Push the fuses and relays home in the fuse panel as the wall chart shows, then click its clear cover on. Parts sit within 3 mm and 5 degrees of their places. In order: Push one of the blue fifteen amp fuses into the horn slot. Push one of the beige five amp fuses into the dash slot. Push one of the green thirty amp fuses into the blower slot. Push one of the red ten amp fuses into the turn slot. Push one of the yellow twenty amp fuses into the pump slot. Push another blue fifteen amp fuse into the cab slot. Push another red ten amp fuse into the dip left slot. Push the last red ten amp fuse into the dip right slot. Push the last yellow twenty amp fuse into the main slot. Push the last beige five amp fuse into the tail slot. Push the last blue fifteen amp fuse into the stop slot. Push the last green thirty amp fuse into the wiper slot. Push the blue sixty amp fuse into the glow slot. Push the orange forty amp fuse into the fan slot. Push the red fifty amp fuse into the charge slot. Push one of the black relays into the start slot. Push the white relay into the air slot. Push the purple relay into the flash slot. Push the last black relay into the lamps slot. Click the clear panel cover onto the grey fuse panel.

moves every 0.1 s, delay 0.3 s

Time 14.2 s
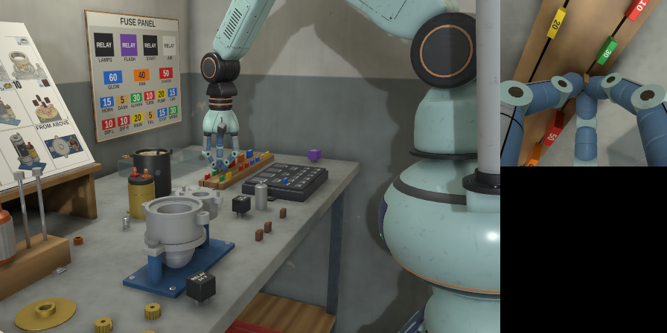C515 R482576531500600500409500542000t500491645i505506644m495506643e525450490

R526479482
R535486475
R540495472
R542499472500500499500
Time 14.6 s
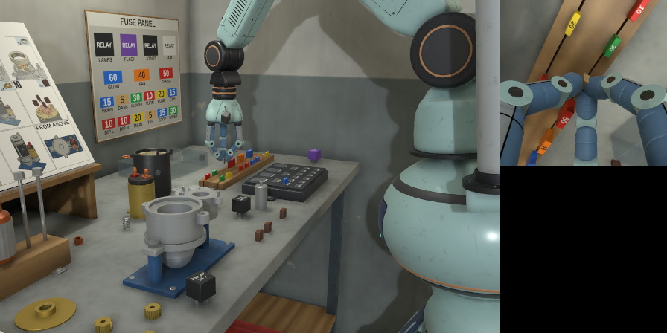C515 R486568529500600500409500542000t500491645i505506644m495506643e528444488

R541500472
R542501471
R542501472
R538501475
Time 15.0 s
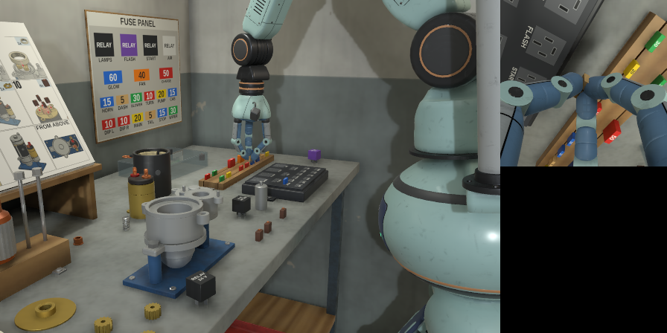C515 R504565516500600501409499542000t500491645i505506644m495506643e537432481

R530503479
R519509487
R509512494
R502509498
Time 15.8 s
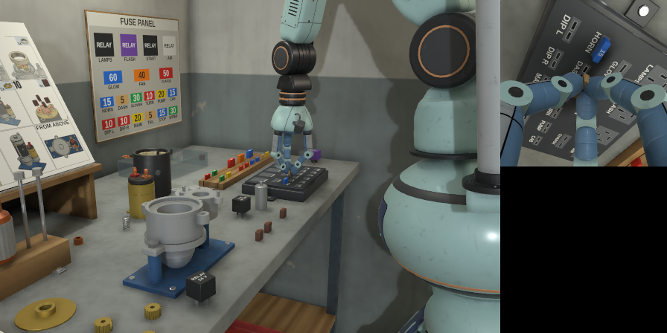C515 R524570502500600500409500542000t500491645i505506644m495506643e544426477

R499505500
R499505500
R500503500
R500503500
R500504500
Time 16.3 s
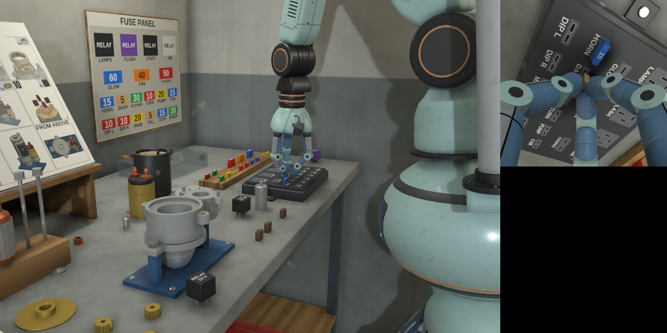C515 R524571502500600500410500543000t500491645i505506644m495506643e543427478

R500506500
R500509500
R500511500
R500511500
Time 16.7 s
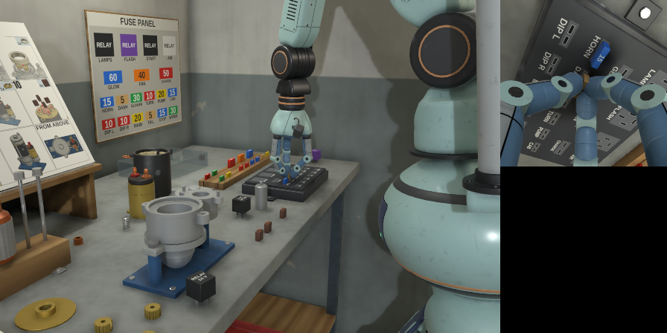C515 R524572502500600500410500543000t500491645i505506644m495506643e542428478

R500510500m533477463
hold
hold
R499505501t500517490i480486484m520486485
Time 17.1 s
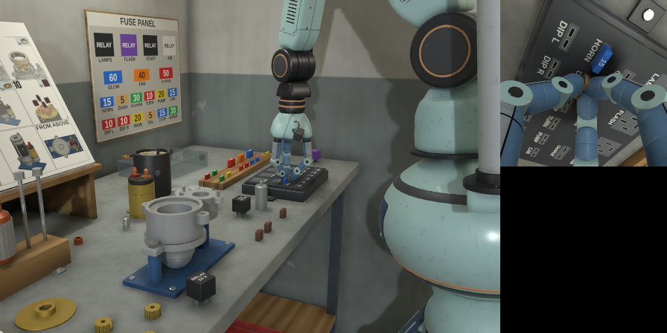C515 R524573501500600500410500543000t500492644i505507644m495507643e541429479

R499502501t500499500i499500500m501500500
R499501500t500498500i501501500m499501500
R500501500t500498500i502502500m498502500
Rt500499499
R499498500
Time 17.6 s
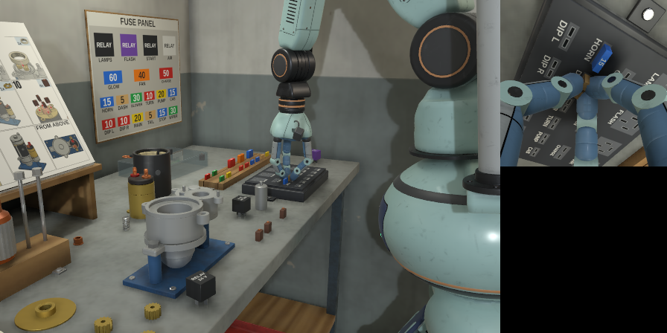C515 R524573502500600500410500543002t500491645i505507644m495507644e541429479

R497486501
R492475502t500499500i501500500m499500500
R478480504i502501500m498500500
R463493507t500496501i505500501m496500501
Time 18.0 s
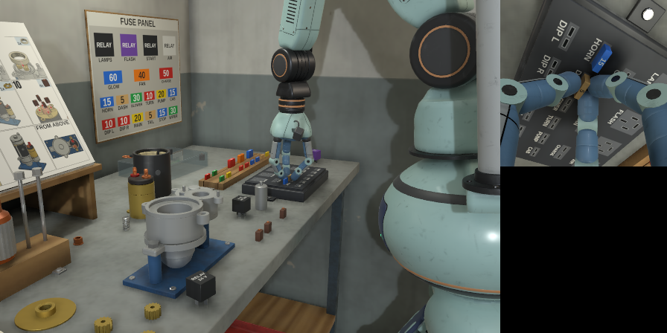C515 R524573502500600500410500543007t500488644i508509644m492509644e541428479

R454501510t500496502i506500502m495500502
R452503510t500496502m495500502
R455503509i503500501
R457503509500499501500t500498501m497500501
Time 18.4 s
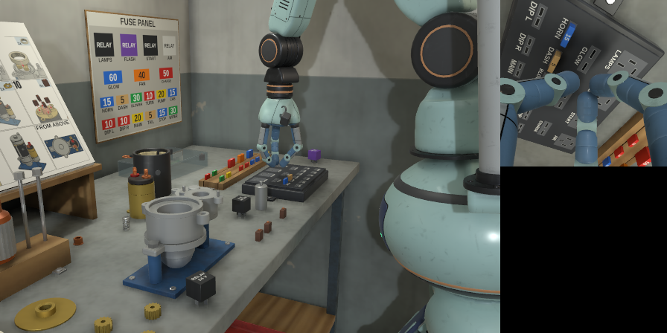C515 R515565504500600500410500543010t500487644i510509645m491509644e542426475

R462502508
R468503507i501500500
R478506505
R487509503
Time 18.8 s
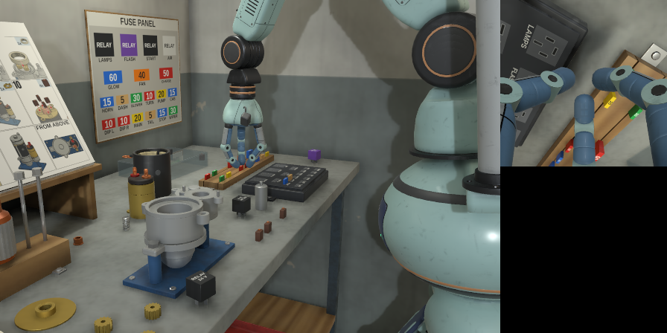C515 R494567508501600500409500542017t500483646i514509646m486509646e533433477

R495506501
hold
hold
R500500500
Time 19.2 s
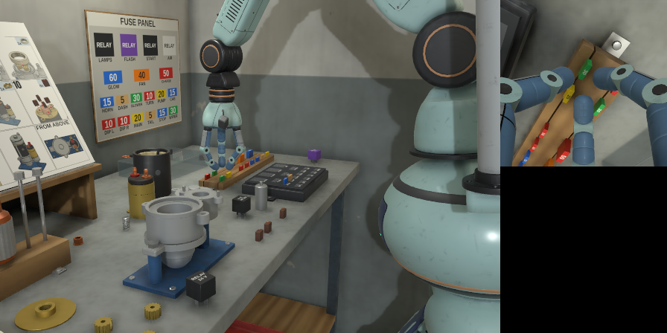C515 R484569511500600500409500542019t500482647i515509646m485509646e527439479

hold
R500503500
R500510500
R500514501
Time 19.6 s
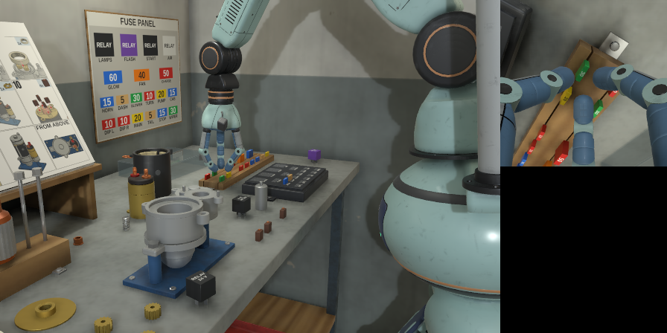C515 R484570511500600500409500542019t500482647i515509646m485509646e527439479

R500514501
R500509500
R500504499
hold
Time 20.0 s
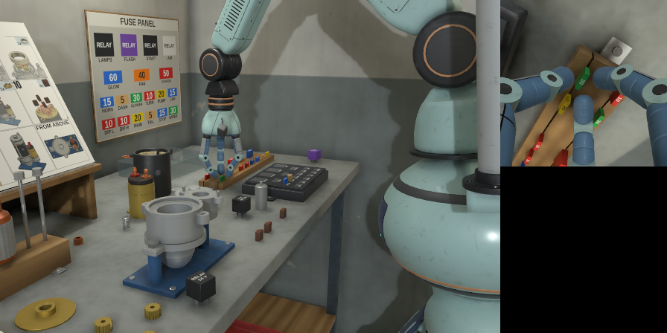C515 R484574511500600500409500542019t500482647i515509646m485509646e525441480

R500500500
Rt500505500i496498500m504498500
hold
Rt500505500i496498500m504498500
Rt500505500i496498500m504498500
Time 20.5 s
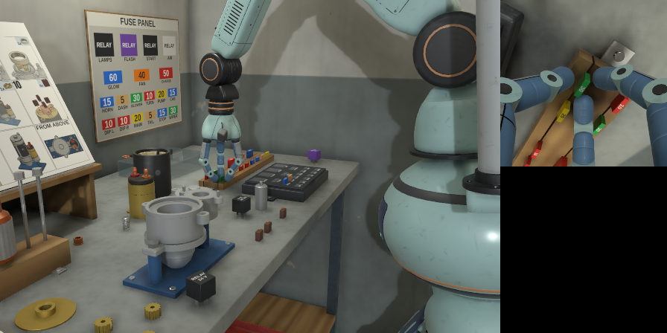C515 R484576511500600500409500542019t500482647i515509646m485509646e524443481

Rt500505500i496497500m504497500
Rt500501499i499499499m502499499
Rt500514491i482489487m518489487
Rt500527481i468481471m532481471
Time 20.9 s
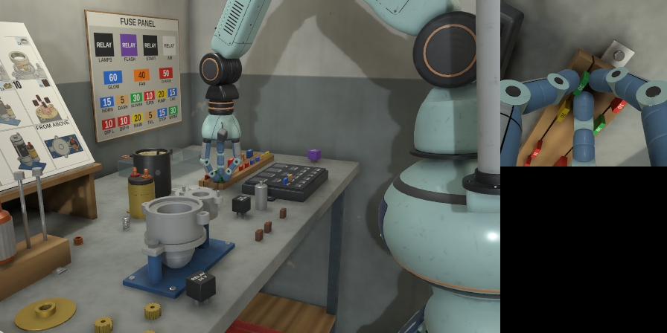C515 R484576511500600500409500542010t500488647i511507647m489507647e524443481

Rt500535472i464477461m536477460
Rt500533473i466478462
Rt500533474
Ri467478463
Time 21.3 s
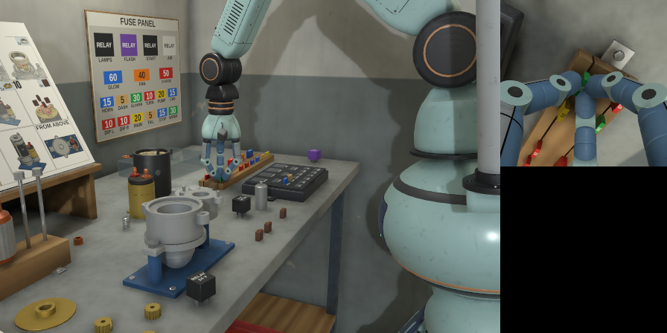C515 R484576511500600500409500542001t500490646i505505644m495505644e524443481

Rt500532475
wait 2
R500489500
R503479500
R519477499
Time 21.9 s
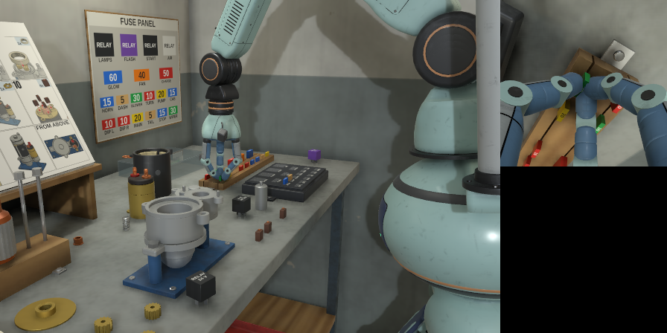C515 R484576511500600500409500542000t500491645i505506643m495506644e524443481

R536480498
R547487499
R551496498
R553500498
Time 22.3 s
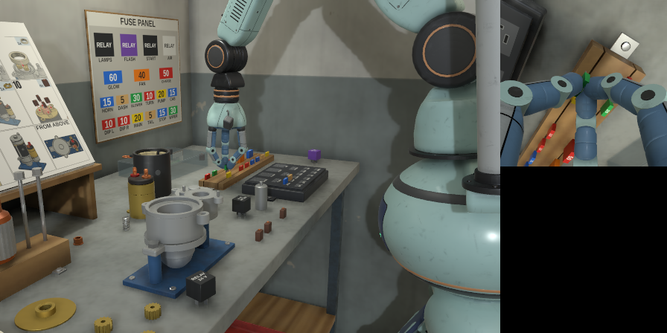C515 R487569511500600500409500542000t500491645i505506643m495506644e529437479

R553500498
R549501498
R540503498
R526508499
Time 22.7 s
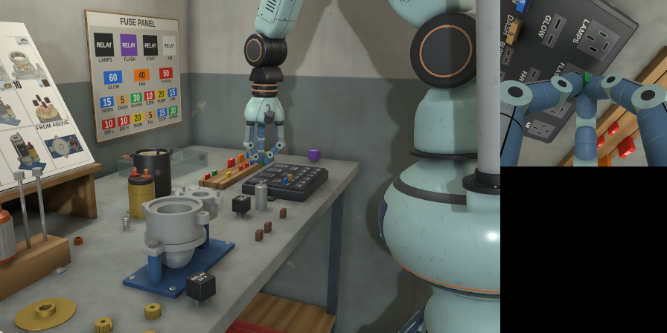C515 R512566509499600500409499542000t500491645i505506643m495506644e540428477

R512513500
R504510500
hold
hold
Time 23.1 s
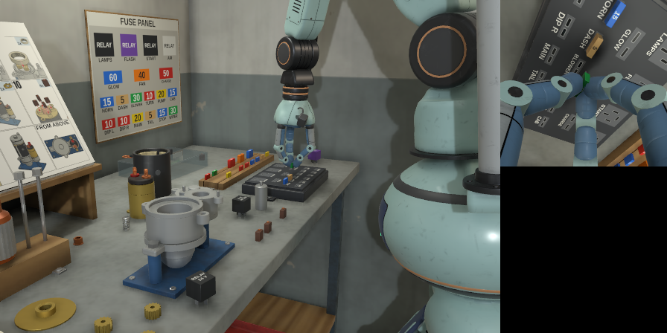C515 R527568508499600500409499542000t500491645i505506643m495506644e546425479

R500503500
R500506501
R500505501
R500503501
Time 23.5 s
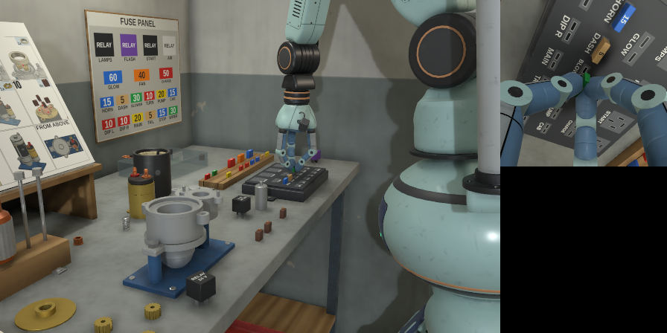C515 R527570508499600500409500542000t500491645i505506643m495506644e545427480

R500503500
R500504500
R500506500
R500509500
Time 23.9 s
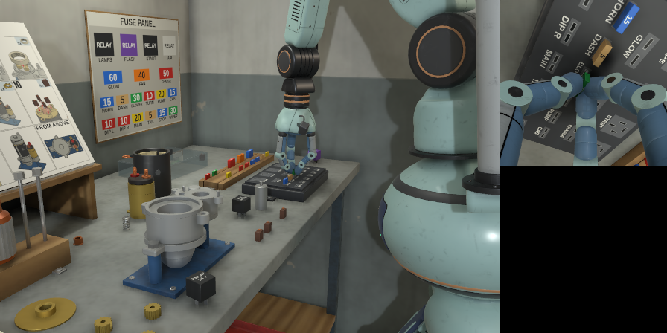C515 R527572509500600500409500542000t500491645i504506643m495506644e544428482

R500511500
R500511500
R500510500m534477462
hold
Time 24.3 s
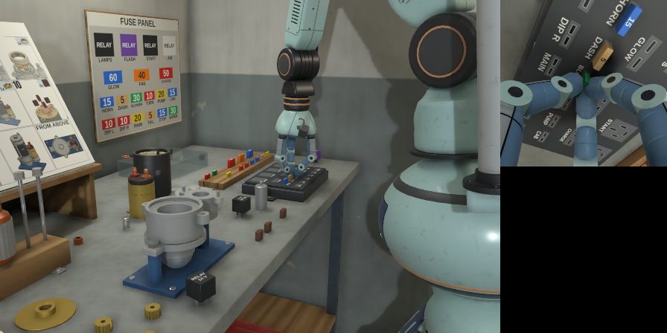C515 R527573509499600500409500542000t500492644i504506643m495506644e543429483

hold
R499506500t500517490i481486485m520486484
R499502500t500499500i499500500m501500500
R500501500t500498500i501501500m499501500
R500501500t500498499i502502500m498502500
R500500500
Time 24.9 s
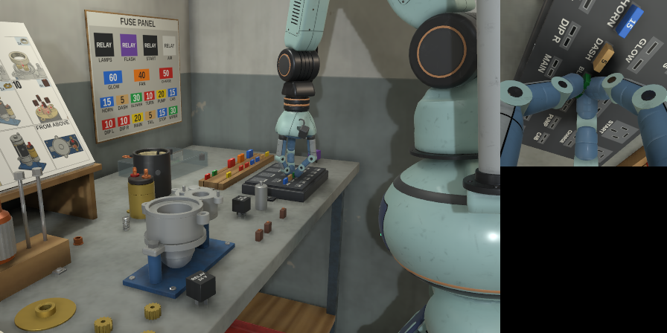C515 R527573509500600500409500542001t500491644i505506644m495506644e543429483

R499497501
R497486503
R494477508t500499500i501500500m499500500
R484482520i502500500m497500500
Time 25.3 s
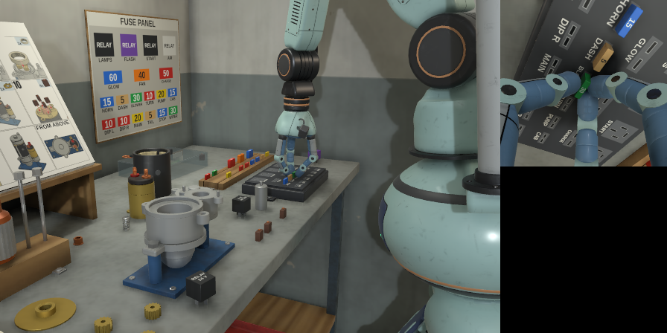C515 R527573509500600500409500542007t500488644i507509644m492509644e543429483

R473493532t500497501i505500501m495500501
R468499538t500496502i506500502m495500502
R468500539t500496502m495501502
R469501538i504501501
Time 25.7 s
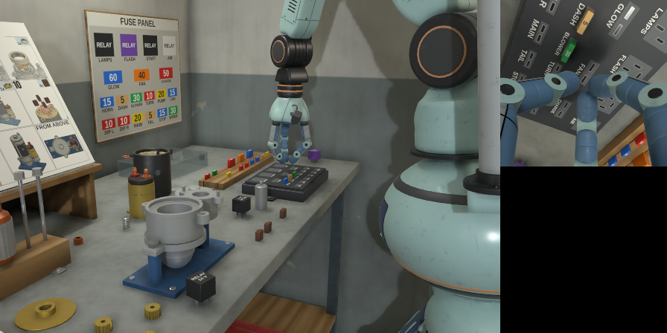C515 R522566515500600500409500542009t500487644i509509644m491509644e546426480

R470502536t500498501i502501501
R473503533
R477505528m499500500
R484508519
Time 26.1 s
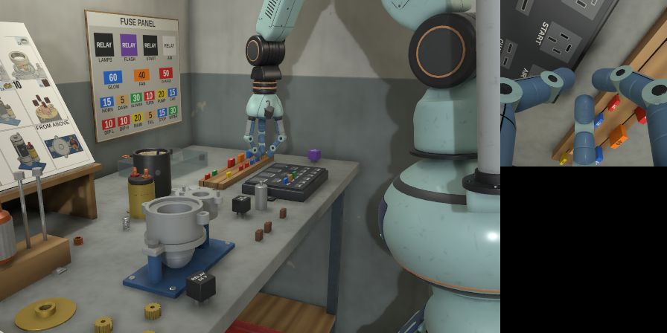C515 R508566532500600500409500542018t500483646i514509646m486509646e540434488

R490509511
R496506505
R499502501
hold
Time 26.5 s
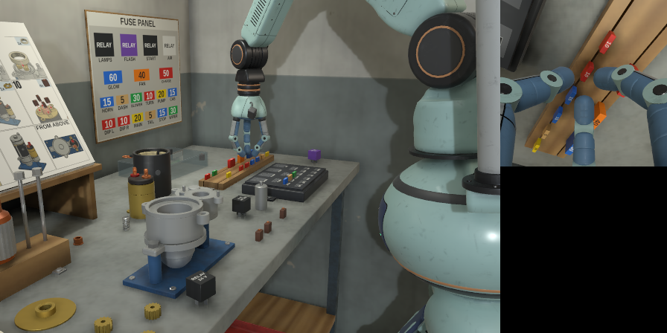C515 R500569543500600500409500542020t500482647i515509646m485509646e536443494

hold
R499507500
R499513499
R499514499
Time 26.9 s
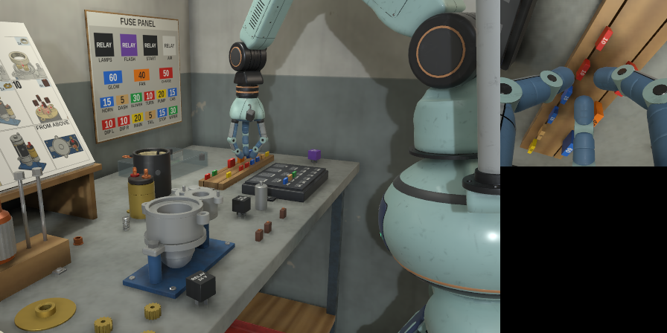C515 R499569544500600500409500542020t500482647i515509646m485509646e535444495

R500512499
R500507500
hold
hold
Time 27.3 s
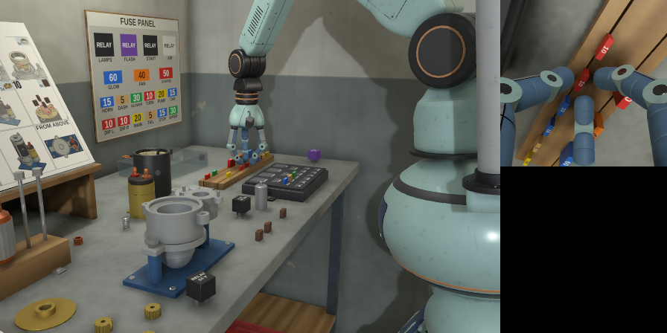C515 R499574543500600500409500542020t500482647i515509646m485509646e533447496

Rt500505500i496497500m504497500
hold
Rt500505500i496497500
Rt500505500i496497500m504498500
Rt500505500i496497500m504498500
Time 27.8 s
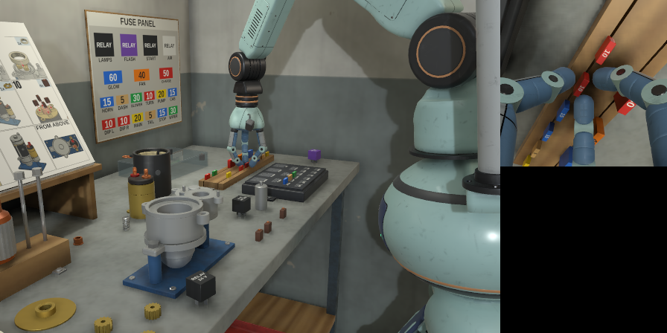C515 R499575543500600500409500542016t500485647i514508647m486508647e533448497

Rt500501499i498499499m501499499
Rt500514491i482489487m518489487
Rt500527480i468481470m532481471
Rt500535472i464477460m536477461
